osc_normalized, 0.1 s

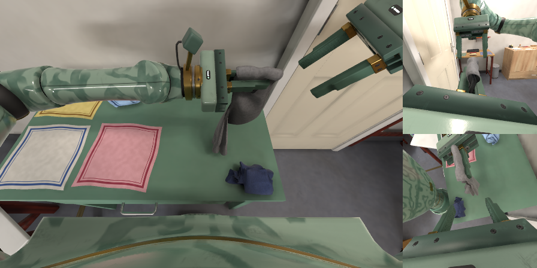R 392 -208 1111, 3 57 -82, 100 -5 0, 70. L 398 -119 1093, 3 -100 1, -96 -3 -30, 7. Base. Head 0 60. Camera 154 0 1303, 50 0 -87, 0 -100 0

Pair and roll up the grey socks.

[0.000, 0.000, 0.000, 0.000, 0.000, 0.000, -0.27, 0.002, -0.001, -0.008, 0.013, -0.141, 0.018, 0.99, 0.000, 0.000, 0.000, 0.000, 0.000]
